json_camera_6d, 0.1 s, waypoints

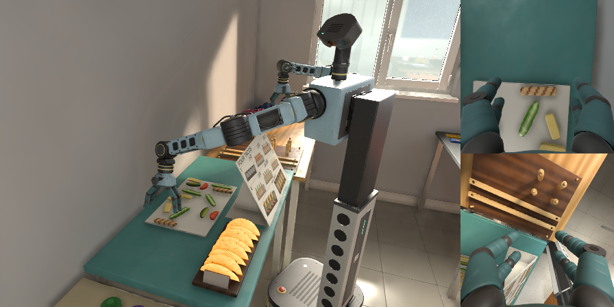R 282 -259 1725, -1 91 41, 100 -2 7, 53, tips 19 -35 131, 19 35 131, -19 35 131, -19 -35 131. L -261 204 1198, -10 99 10, -96 -12 27, 110, tips 19 63 131, 19 -63 131, -19 -63 131, -19 63 131. Base. Camera 1629, 1 -91 -42
{"right": {"position": [0.282, -0.259, 1.725], "rotation": [-0.075, -0.414, 0.907, 0.997, -0.020, 0.074], "gripper": 0.053, "thumb": [0.019, -0.035, 0.131], "index": [0.019, 0.035, 0.131], "middle": [-0.019, 0.035, 0.131], "ring": [-0.019, -0.035, 0.131]}, "left": {"position": [-0.261, 0.204, 1.198], "rotation": [-0.276, 0.073, -0.958, -0.956, -0.121, 0.266], "gripper": 0.110, "thumb": [0.019, 0.063, 0.131], "index": [0.019, -0.063, 0.131], "middle": [-0.019, -0.063, 0.131], "ring": [-0.019, 0.063, 0.131]}, "base": [0.000, 0.000, 0.000]}

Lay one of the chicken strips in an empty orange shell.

{"right": {"position": [0.282, -0.259, 1.725], "rotation": [-0.086, -0.417, 0.905, 0.996, -0.023, 0.083], "gripper": 0.054, "thumb": [0.019, -0.035, 0.131], "index": [0.019, 0.035, 0.131], "middle": [-0.019, 0.035, 0.131], "ring": [-0.019, -0.035, 0.131]}, "left": {"position": [-0.264, 0.203, 1.197], "rotation": [-0.273, 0.061, -0.960, -0.956, -0.132, 0.264], "gripper": 0.109, "thumb": [0.019, 0.062, 0.131], "index": [0.019, -0.063, 0.131], "middle": [-0.019, -0.063, 0.131], "ring": [-0.019, 0.063, 0.131]}, "base": [0.000, -0.001, -0.001]}
